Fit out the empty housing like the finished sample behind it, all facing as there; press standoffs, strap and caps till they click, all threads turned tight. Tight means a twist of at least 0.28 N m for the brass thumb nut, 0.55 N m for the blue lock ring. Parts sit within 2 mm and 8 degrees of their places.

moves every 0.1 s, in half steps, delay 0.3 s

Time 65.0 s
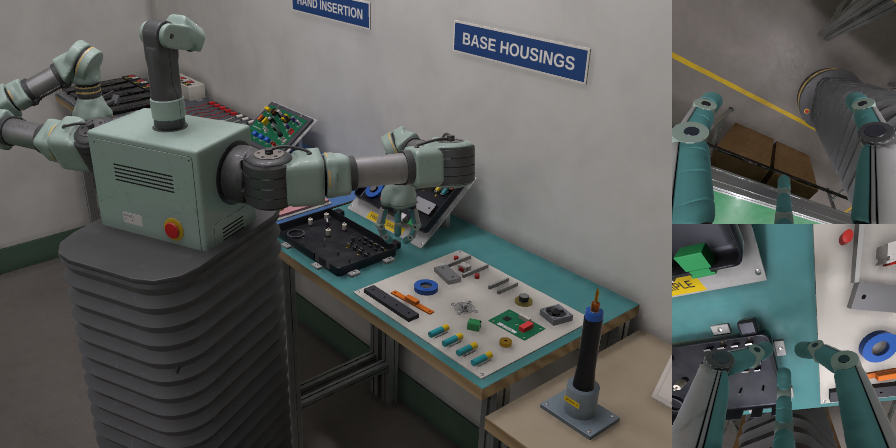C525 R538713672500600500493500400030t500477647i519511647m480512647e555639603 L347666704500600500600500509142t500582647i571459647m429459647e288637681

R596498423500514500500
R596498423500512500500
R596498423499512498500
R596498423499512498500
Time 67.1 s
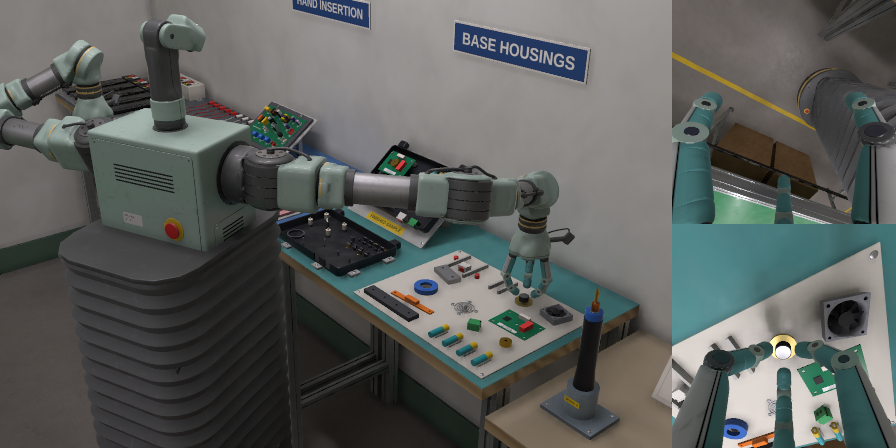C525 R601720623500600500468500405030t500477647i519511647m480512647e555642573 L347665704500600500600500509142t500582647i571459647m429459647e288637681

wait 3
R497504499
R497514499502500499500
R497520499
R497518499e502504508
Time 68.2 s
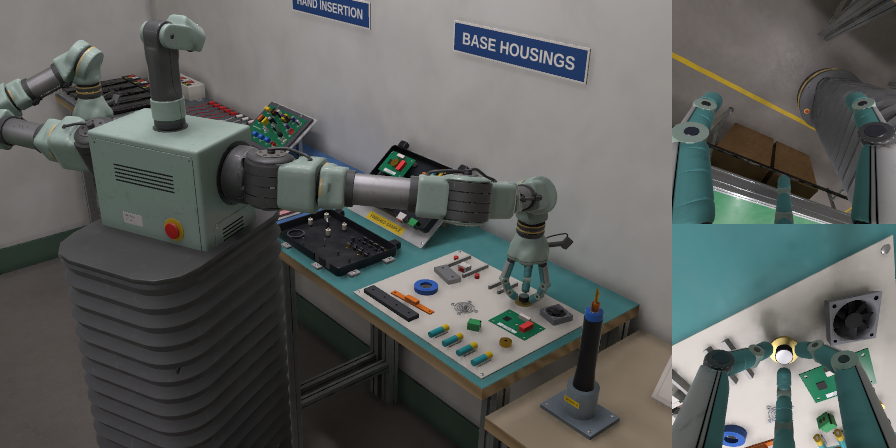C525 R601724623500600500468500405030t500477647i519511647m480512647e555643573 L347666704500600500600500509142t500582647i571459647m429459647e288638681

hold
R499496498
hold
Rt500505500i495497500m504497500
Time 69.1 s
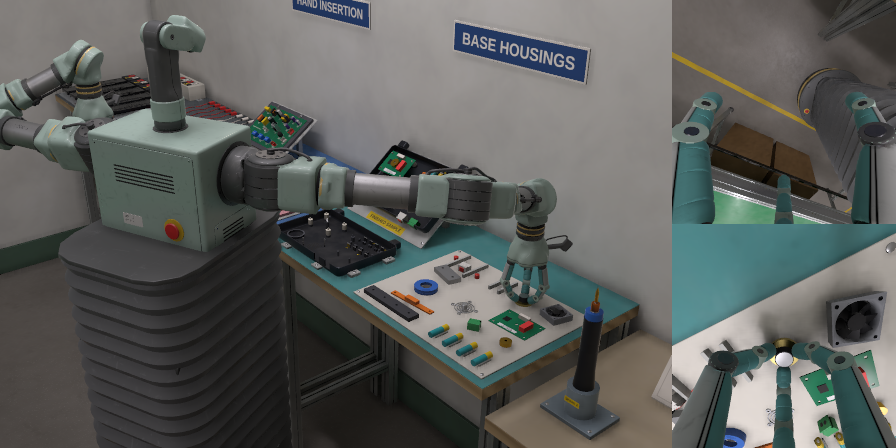C525 R601725623500600500468500405021t500482647i515509647m484509647e555643573 L347665704500600500600500509142t500582647i571459647m429459647e288638681

Rt500505497i493495495m507496496
Rt500508495i489493493m511494493
R499490498t500509496i488493494m511494494
R499480498i489494494
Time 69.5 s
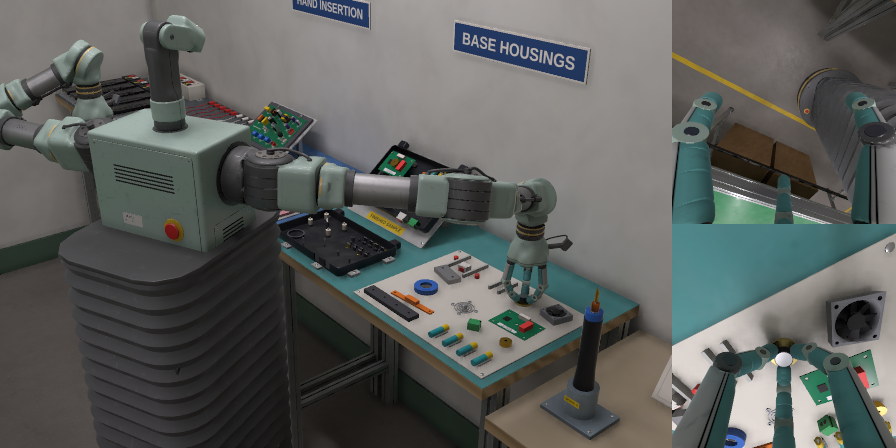C525 R601725623500600500468500405017t500483647i514508647m485508647e555643573 L347665704500600500600500509142t500582647i571459647m429459647e288638681

R494462501
R488444507
R467438520
R439446539500502500500
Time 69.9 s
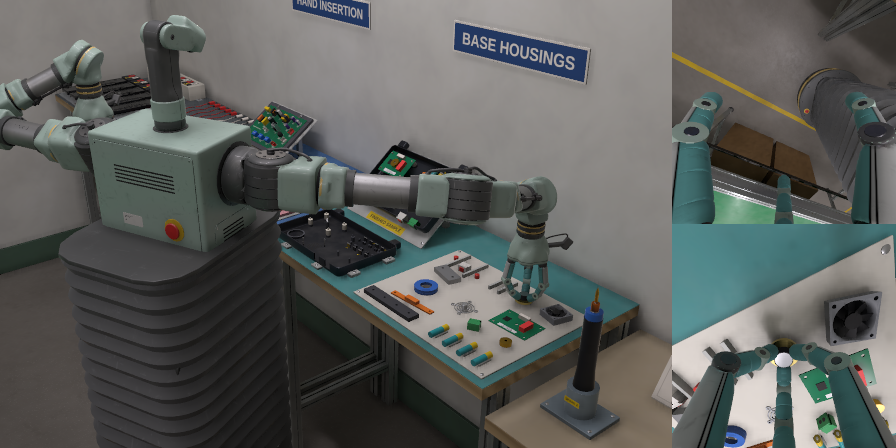C525 R601722623500600500468500405016t500484647i514508647m486508646e555642573 L347665704500600500600500509142t500582647i571459647m429459647e288638681

R413464557
R399480565
R393492571
R392496569501502502500
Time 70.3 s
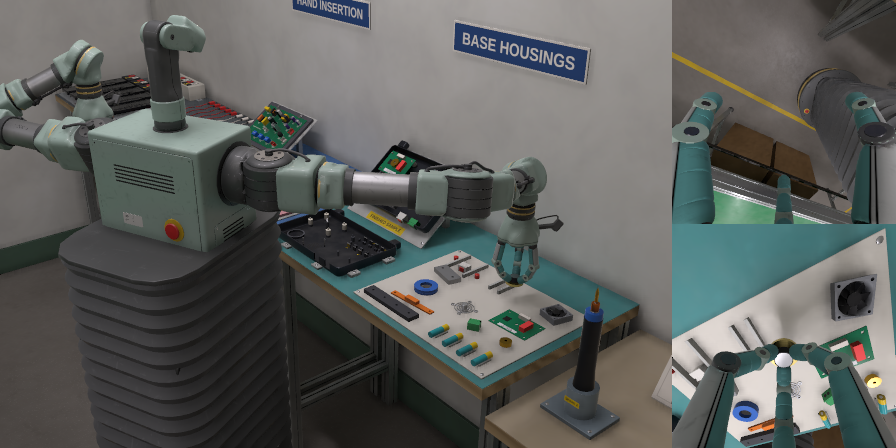C525 R591712629501600500467500406016t500484647i514508646m486508646e555639570 L347665704500600500600500509142t500582647i571459647m429459647e288638681

R392498569e508496544
R394498568501502502500
R393496571501502502500
R394498568
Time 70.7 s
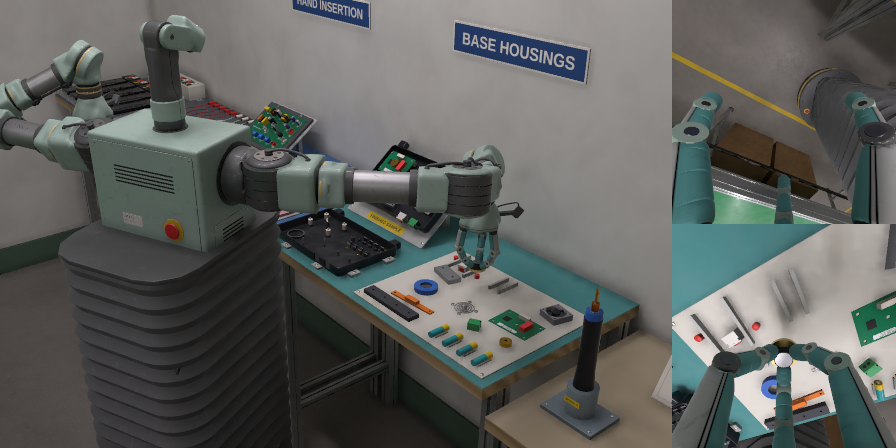C525 R569712644500600500466500406016t500484647i514508646m486508646e556638575 L347665704500600500600500509142t500582647i571459647m429459647e288638681

R394498568500502500500
R394498568500502500500
R394496568500502500500
R394496568501504502500t500509496i488495494m509493495
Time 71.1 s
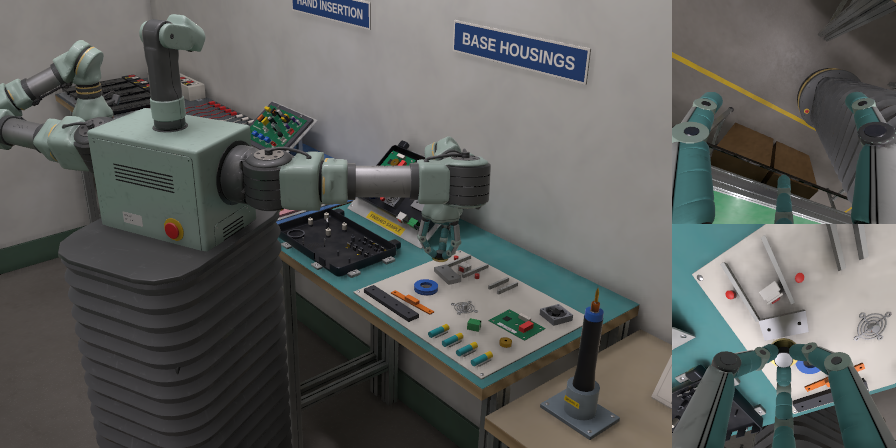C525 R552712656500600500465500406016t500484647i514508646m486508646e557639587 L347666704500600500600500509142t500582647i571459647m429459647e288637681

R394496568e485500600
R395498570e479502601
R394498568500502500500
R394496568
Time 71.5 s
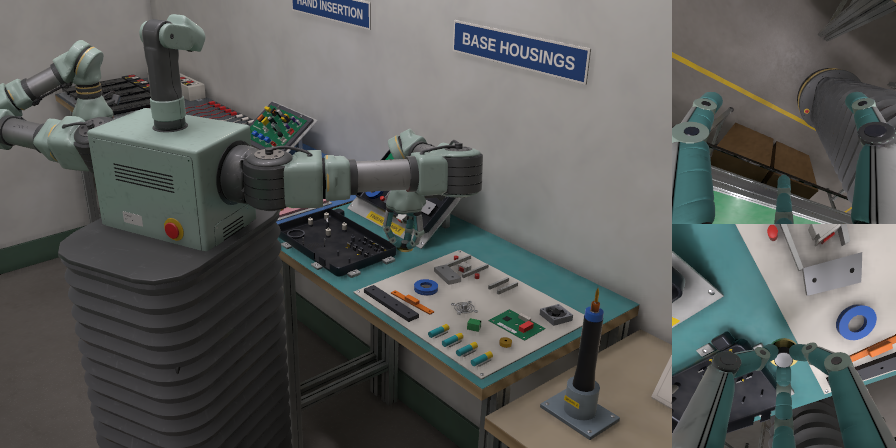C525 R532711669500600500463500407016t500484647i513508646m485508646e555640604 L347666704500600500600500509142t500582647i571459647m429459647e288637681

R394498568501502502500
R396498567501502502500
R396498567i490494495m511494495
R397496569500502500500
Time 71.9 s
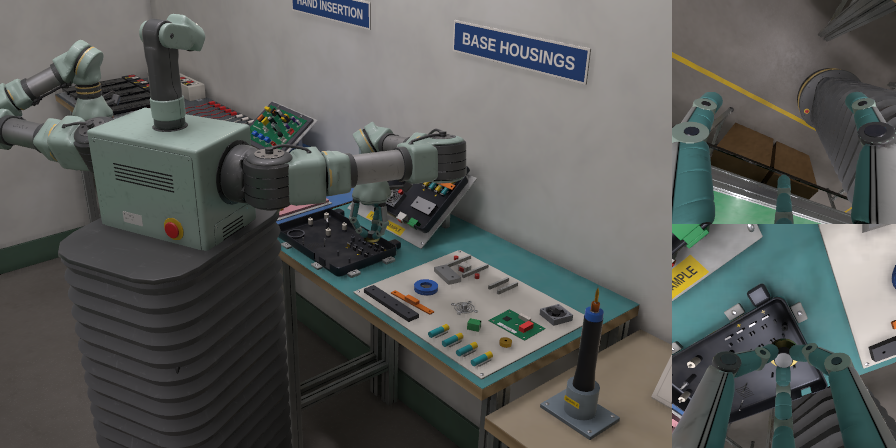C525 R512711683500600500462500407016t500484647i513508646m485508646e549641624 L347666704500600500600500509142t500582647i571459647m429459647e288637681

R396496567500502500500
R396496567
R396500567503502501500
R397504566
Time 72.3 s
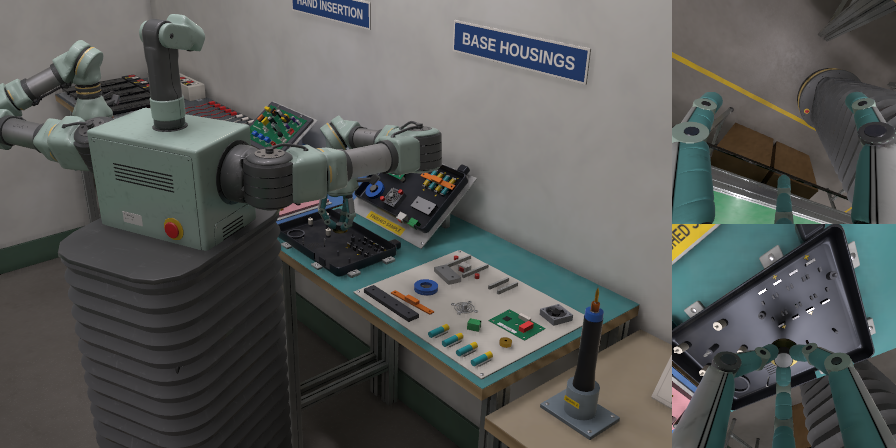C525 R493711696500600500461500408016t500484646i513508646m485508646e538642643 L347666704500600500600500509142t500582647i571459647m429459647e288637681

R408518560501502502500
R427536546
R455548530
R479546512
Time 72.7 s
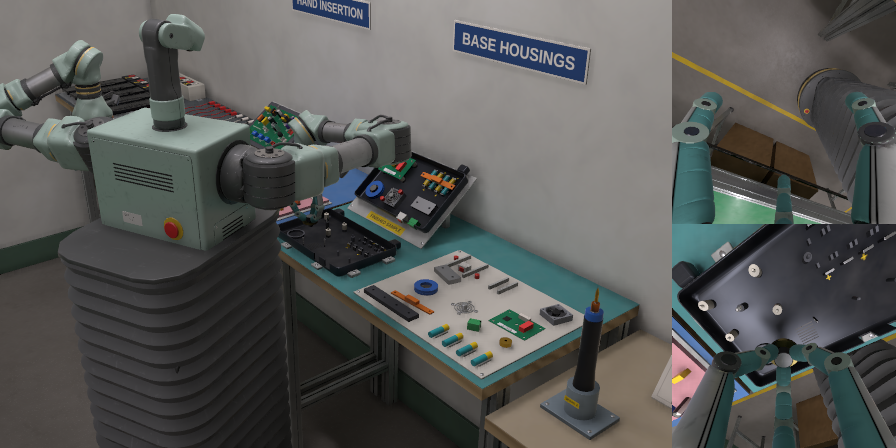C525 R473713709500600500460500408016t500484646i513508646m485508646e522645659 L347666704500600500600500509142t500582647i571459647m429459647e288637681

R494532501
R501516497
hold
hold
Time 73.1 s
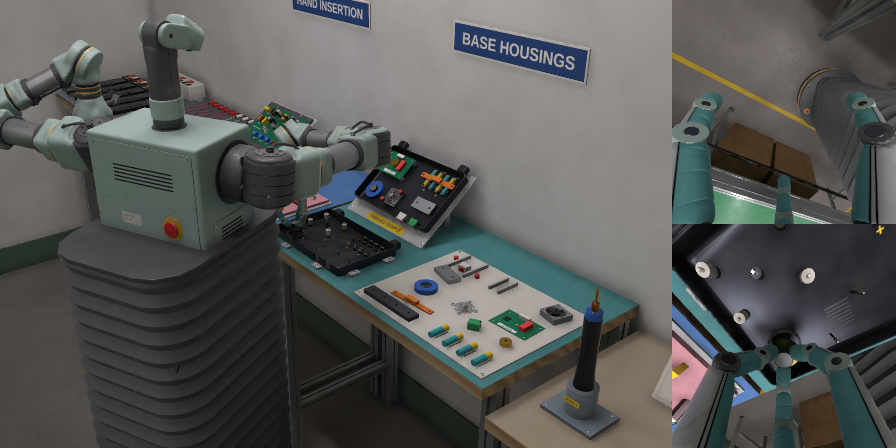C525 R467721713500600500460499409016t500484646i513508646m485508646e516651663 L347666704500600500600500509142t500582647i571459647m429459647e288637681

hold
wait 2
R502496496
hold
R502496496
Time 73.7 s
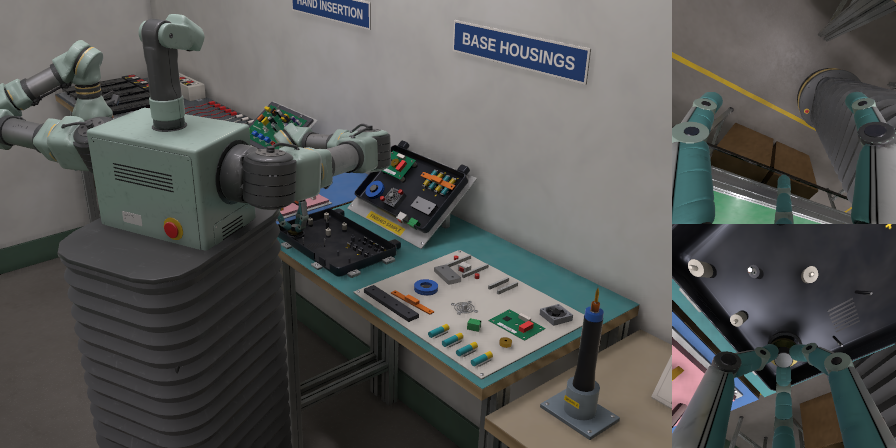C525 R467722713499600500460500409016t500484646i513508646m485508646e516651662 L347666704500600500600500509142t500582647i571459647m429459647e288637681

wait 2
R501498497499500498500
R502500496
R501504497
R501508497
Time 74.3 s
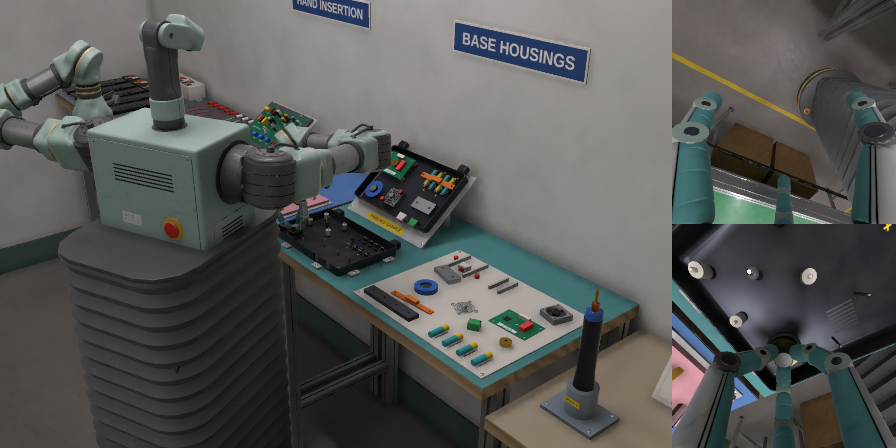C525 R468722713500600500460500409016t500484646i513508646m485508646e516651662 L347666704500600500600500509142t500582647i571459647m429459647e288637681

R501512497
R501512497
hold
hold
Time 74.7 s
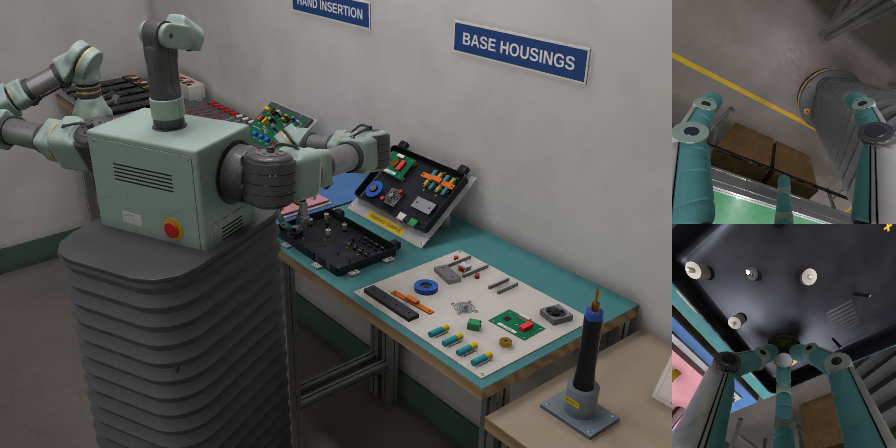C525 R468724713500600500460500409016t500484646i513508646m485508646e516652663 L347666704500600500600500509142t500582647i571459647m429459647e288637681

hold
Rt500504498i495496497m506497497
Rt500501500i499500500m501500500
Rt500498500i501501500m499501500
Rt500497500i502502500m497501500
Rt500496500i503502500m496502500
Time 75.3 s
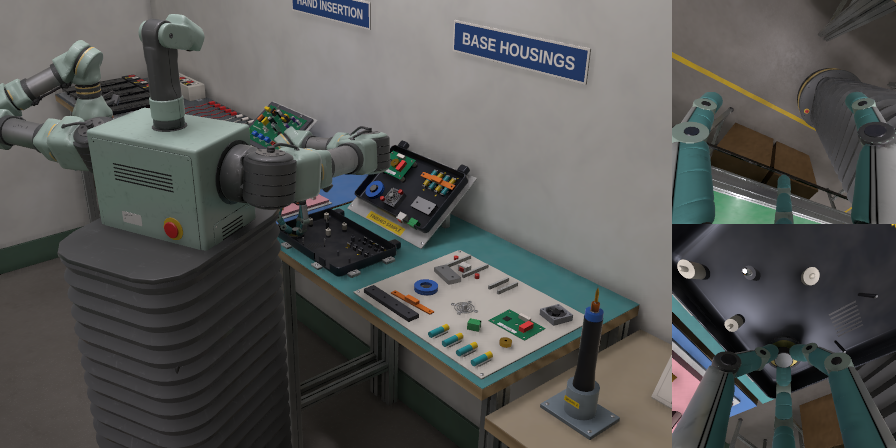C525 R468725713500600500460500409019t500482647i515509647m484509647e515653662 L347666704500600500600500509142t500582647i571459647m429459647e288637681

Ri503502500
Rt500497500i503502500m497502500
Rt500497500i503502500m497502500
R501496497i502501500
R501490497t500498500m499501500
R501484497
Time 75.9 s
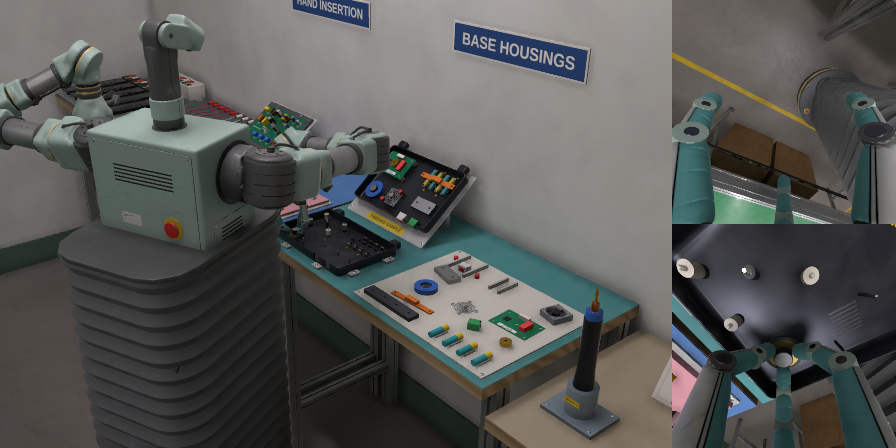C525 R468725713500600500460500409027t500479646i518511646m481511646e515653663 L347666704500600500600500509142t500582647i571459647m429459647e288637681

R501478497t500501500m501500500
R501480497t500501500
hold
hold
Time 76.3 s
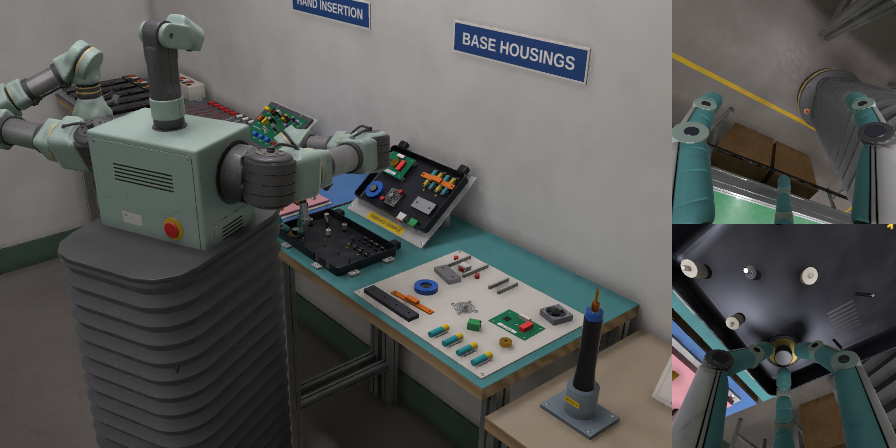C525 R468723713500600500460500409029t500477646i519511646m480511646e516651663 L347666704500600500600500509142t500582647i571459647m429459647e288637681

hold
R502482496t500495500i505502500m496502500
R507468491502502499500t500486500i512506500m489507500
R523454477t500483500i515508500m485509500
R543454458
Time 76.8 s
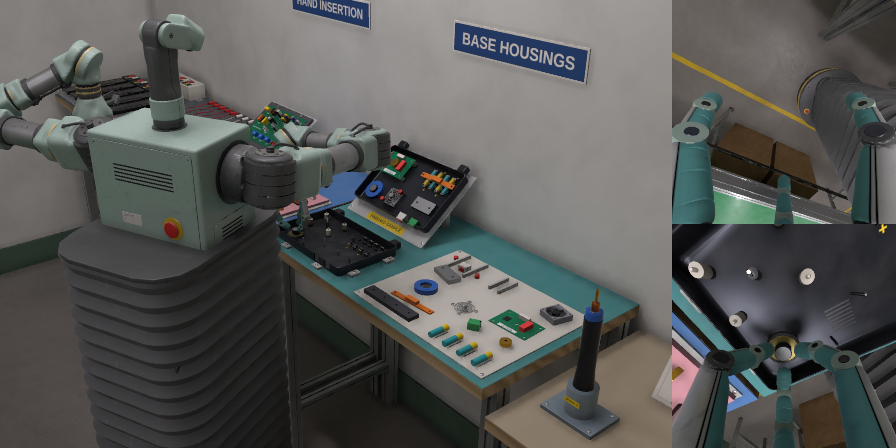C525 R468721713500600499460500409028t500478646i519511646m481511646e516650663 L347666704500600500600500509142t500582647i571459647m429459647e288637681

R567464437
R582482423498502501500
R593494414m499500500
R592496412500504500500
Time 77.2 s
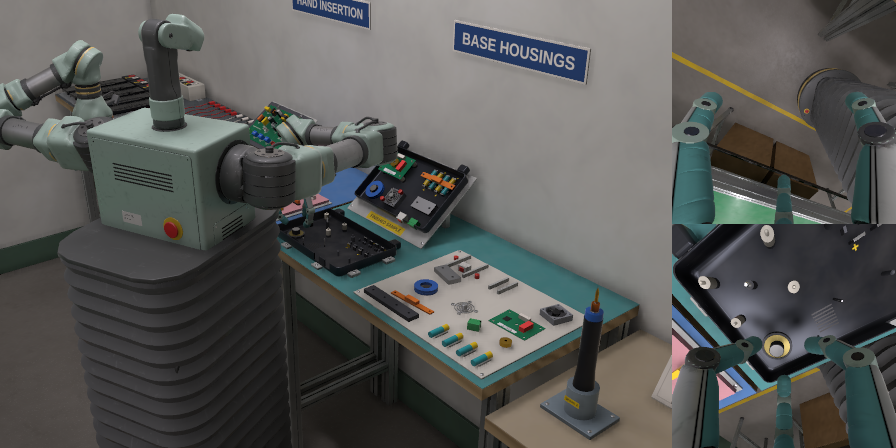C525 R473714708501600500459501409061t500461646i533519646m467519646e524645657 L347666704500600500600500509142t500582647i571459647m429459647e288637681

R592498412
R592498412500504500500
R592498412
R592498412498502501500
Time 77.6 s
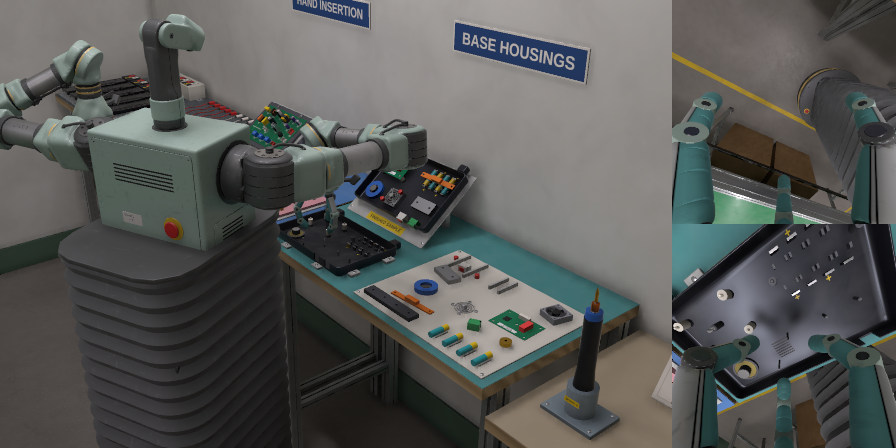C525 R490713693501600500457501410064t500460646i534520646m465520646e540643640 L347666704500600500600500509142t500582647i571459647m429459647e288637681

R592498412498502501500
R592498412500504500500
R592498412
R592498412500504500500
